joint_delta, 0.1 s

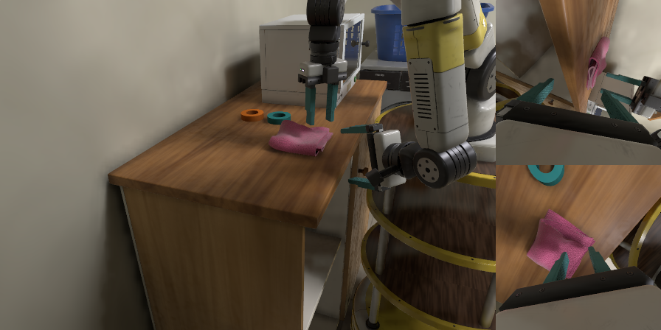R joints -13 48 57 104 -49 65 134, 399 234 974, 1 1 -100, -68 -74 -1, 47. L joints 62 36 -25 138 60 81 -98, 299 317 918, 70 -63 -34, 26 -23 94, 110. Camera 163 1135 1306, 40 -80 -45, -90 -42 -5

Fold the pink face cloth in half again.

R492493476525500465573500
